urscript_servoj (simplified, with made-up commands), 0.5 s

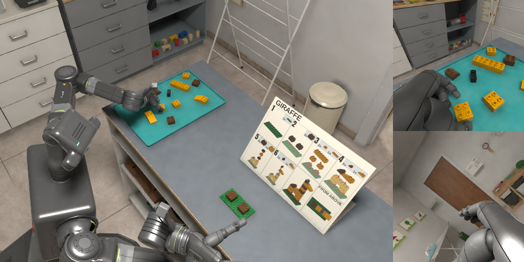R joints 76 19 13 133 -20 -101 77, 451 -445 424, 99 -11 6, -12 -99 11, 96, tips 15 -12 123, 21 106 124, 4 106 125, -13 107 122, -28 104 102. L joints 89 82 -80 130 39 -96 145, 478 435 43, 57 -2 -82, -4 -100 0, 29, tips 15 -16 124, 15 -77 125, 6 -43 74, -10 -40 66, -21 -39 59. Torso joints 161. Base. Camera 220 -716 1174, 24 62 -75, 94 -35 0
right: servoj([1.3324, 0.3387, 0.2310, 2.3245, -0.3489, -1.7553, 1.3409])
right: rq_move(0)
right: set_thumb([0.015, -0.012, 0.123])
right: set_index([0.021, 0.106, 0.124])
right: set_middle([0.004, 0.106, 0.125])
right: set_ring([-0.013, 0.107, 0.122])
right: set_little([-0.028, 0.104, 0.102])
left: servoj([1.5529, 1.4334, -1.3889, 2.2645, 0.6752, -1.6700, 2.5273])
left: rq_move(179)
left: set_thumb([0.015, -0.016, 0.124])
left: set_index([0.015, -0.077, 0.125])
left: set_middle([0.006, -0.043, 0.074])
left: set_ring([-0.010, -0.040, 0.066])
left: set_little([-0.021, -0.039, 0.059])
set_torso([0.161])
set_base([0.000, 0.000, 0.0000])

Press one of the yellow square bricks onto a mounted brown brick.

right: servoj([1.3330, 0.3388, 0.2312, 2.3252, -0.3487, -1.7562, 1.3405])
left: servoj([1.5078, 1.4226, -1.4132, 2.2501, 0.6269, -1.6366, 2.5627])
left: set_index([0.015, -0.076, 0.125])
left: set_middle([0.006, -0.043, 0.075])
set_base([0.000, 0.000, -0.0001])
